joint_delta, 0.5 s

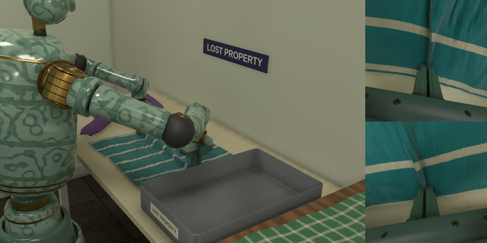R joints 75 45 -84 94 100 -95 -14, 508 -246 13, 0 -1 -100, 100 4 0, 2. L joints 78 35 -88 93 99 -97 1, 504 166 13, 1 1 -100, -100 -4 -1, 2. Torso joints 266. Base. Camera -235 -1272 704, 52 77 -37, 83 -55 1

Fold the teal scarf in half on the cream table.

R606496509495634390557503 L599505517503629410504498 B500500500
